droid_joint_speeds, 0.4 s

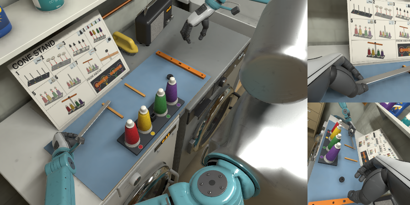R joints 89 77 -72 111 106 -67 -23, 446 -306 212, -1 0 -100, 57 82 -1, 35, tips 15 22 124, 22 72 125, 4 72 125. L joints 74 57 -96 86 92 -10 43, 586 244 26, 10 -68 -72, -99 -14 0, 4, tips 16 -32 125, 16 -58 125, 7 -44 70. Torso joints 309. Base. Camera 64 435 859, 38 -47 -79, -78 -62 0

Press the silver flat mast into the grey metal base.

[0.00, 0.00, 0.00, 0.00, 0.00, 0.00, 0.00, 0.63, 0.000, 0.000, 0.000, 0.000, 0.000, 0.000, 0.000, 0.000, 0.000, 0.35, 0.04, 0.09, 0.40, -1.14, -0.87, 1.01, 1.00, -0.001, 0.013, 0.005, -0.003, -0.013, 0.006, 0.000, 0.000, -0.007, -0.001, 0.000, 0.000, 0.000]
